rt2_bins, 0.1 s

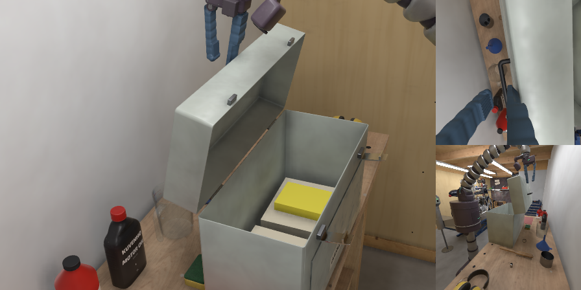R 690 93 556, 20 -1 -98, -98 3 -20, 30. Camera 173 1185 1061, 39 -76 -52, -90 -43 -5

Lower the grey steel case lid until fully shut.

0 122 128 122 127 136 128 189
